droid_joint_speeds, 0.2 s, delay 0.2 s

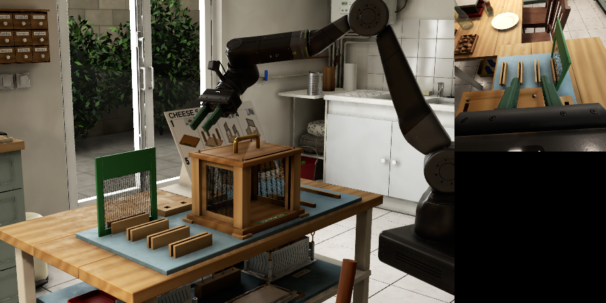R joints -43 36 61 53 67 100, 436 519 277, -26 76 -60, 95 32 -1, 36. Torso joints 460. Base. Camera -988 1237 535, 85 -48 -20, -49 -87 0

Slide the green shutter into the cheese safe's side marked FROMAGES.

[-0.19, 0.47, -0.75, -0.26, 0.04, 0.42, 0.68, 0.000, 0.000, 0.000, 0.00]
